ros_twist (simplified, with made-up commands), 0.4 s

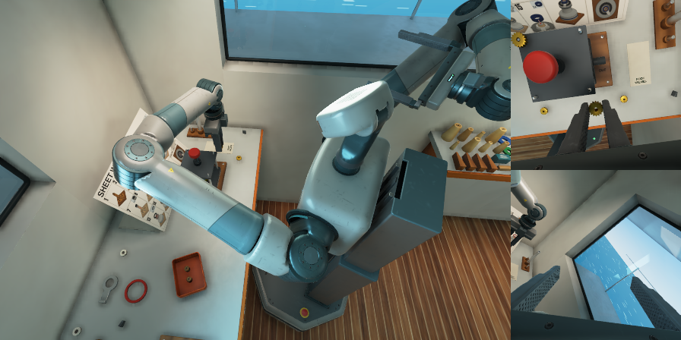R 55 -267 1406, 95 -30 -8, -17 -72 67, 128. L 509 -78 1020, 0 0 -100, 37 -93 0, 24. Base. Camera 86 430 1783, 26 -50 -82, -89 -45 0

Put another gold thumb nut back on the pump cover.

right_twist: {linear: {x: 0.000, y: 0.000, z: 0.000}, angular: {x: 0.00, y: 0.00, z: 0.00}}
right_gripper: {position: 0.128}
left_twist: {linear: {x: 0.026, y: 0.021, z: -0.033}, angular: {x: -0.01, y: -0.01, z: 0.00}}
left_gripper: {position: 0.001}
cmd_vel: {linear: {x: 0.000, y: 0.000}, angular: {z: 0.000}}
